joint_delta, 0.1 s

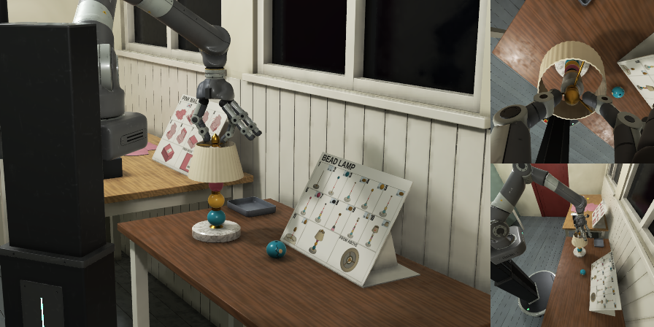R joints -32 52 -52 96 29 67 30, 637 -40 319, 0 0 -100, 9 -100 0, 32, tips 0 -29 176, 30 125 157, 0 26 178, -30 122 159. Torso joints 904. Base. Camera -1378 -1000 749, 90 38 -23, 39 -92 0

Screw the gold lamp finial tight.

R541463570502445458293500t500500500i500500500m500499500r500503498 B500500500
